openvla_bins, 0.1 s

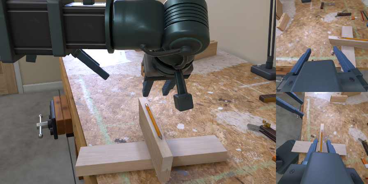R 38 -3 602, -11 37 92, 99 -6 14, 32. L -104 -61 742, 64 54 54, 39 37 -84, 80. Camera 1304, 0 -92 -39

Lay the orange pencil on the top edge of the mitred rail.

128 128 128 128 128 128 102 128 128 128 128 128 128 255
